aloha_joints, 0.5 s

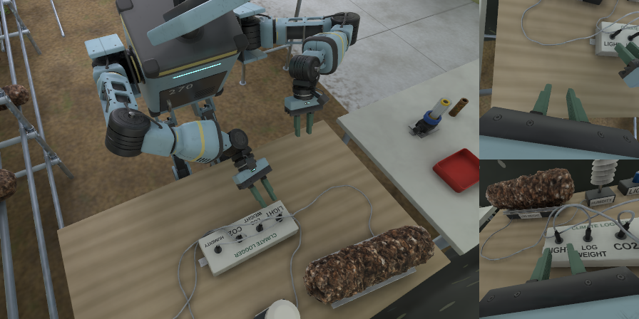R joints 132 9 -119 100 -147 64 109, 620 27 943, 85 16 -51, 18 -98 -1, 30. L joints 135 59 -92 127 83 -81 -121, 484 232 1019, 42 -7 -91, -17 -98 0, 30. Torso joints 391. Base. Camera 929 -266 1768, -48 29 -83, 46 89 3
[2.351, 1.026, -1.611, 2.210, 1.443, -1.416, -2.111, 0.27, 2.302, 0.154, -2.069, 1.753, -2.574, 1.125, 1.904, 0.27, 0.391, 0.000, 0.000, 0.000]

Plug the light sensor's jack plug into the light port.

[2.348, 1.026, -1.614, 2.210, 1.441, -1.413, -2.111, 0.27, 2.406, 0.198, -1.953, 1.754, -2.009, 1.106, 1.570, 0.27, 0.391, 0.000, 0.000, 0.000]
